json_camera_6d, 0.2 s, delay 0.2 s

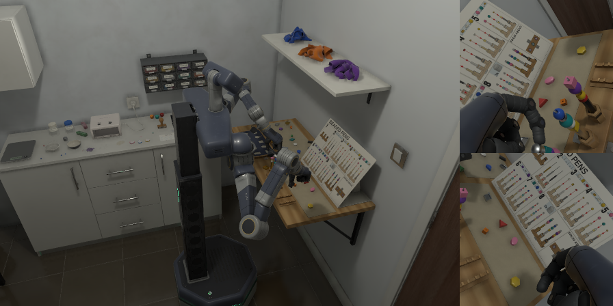R 295 139 1550, 0 82 57, 70 -41 59, 13, tips 17 27 106, 18 66 108, 6 43 74, -10 40 66, -21 39 59. L 230 0 1839, 0 82 57, -91 -23 33, 0, tips 9 -37 106, 26 -55 108, 7 -44 73, -10 -40 65, -21 -41 59. Base. Camera 2062, 0 -82 -57
{"right": {"position": [0.295, 0.139, 1.550], "rotation": [-0.717, -0.398, 0.573, 0.698, -0.409, 0.588], "gripper": 0.013, "thumb": [0.017, 0.027, 0.106], "index": [0.018, 0.066, 0.108], "middle": [0.006, 0.043, 0.074], "ring": [-0.010, 0.040, 0.066], "little": [-0.021, 0.039, 0.059]}, "left": {"position": [0.230, 0.000, 1.839], "rotation": [-0.405, 0.522, -0.751, -0.914, -0.229, 0.334], "gripper": 0.000, "thumb": [0.009, -0.037, 0.106], "index": [0.026, -0.055, 0.108], "middle": [0.007, -0.044, 0.073], "ring": [-0.010, -0.040, 0.065], "little": [-0.021, -0.041, 0.059]}, "base": [0.000, 0.000, 0.000]}

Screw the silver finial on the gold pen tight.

{"right": {"position": [0.295, 0.139, 1.550], "rotation": [-0.716, -0.398, 0.573, 0.698, -0.409, 0.588], "gripper": 0.013, "thumb": [0.017, 0.027, 0.106], "index": [0.018, 0.066, 0.108], "middle": [0.006, 0.044, 0.073], "ring": [-0.010, 0.040, 0.066], "little": [-0.021, 0.039, 0.059]}, "left": {"position": [0.230, 0.000, 1.840], "rotation": [-0.405, 0.521, -0.751, -0.914, -0.229, 0.334], "gripper": 0.005, "thumb": [0.017, -0.032, 0.106], "index": [0.020, -0.062, 0.108], "middle": [0.007, -0.044, 0.072], "ring": [-0.010, -0.040, 0.065], "little": [-0.021, -0.041, 0.059]}, "base": [0.000, 0.000, 0.000]}
